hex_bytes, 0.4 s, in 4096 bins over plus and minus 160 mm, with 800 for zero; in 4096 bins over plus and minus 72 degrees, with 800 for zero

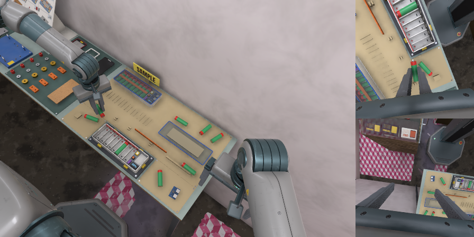R 185 646 169, 0 100 0, -80 0 60, 128. L -251 884 583, 0 100 0, -81 0 -59, 17. Base. Camera 949, 8 84 53, 100 -9 0

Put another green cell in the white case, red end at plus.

8008008008008008000009A28D87F3806808400EDD800800800
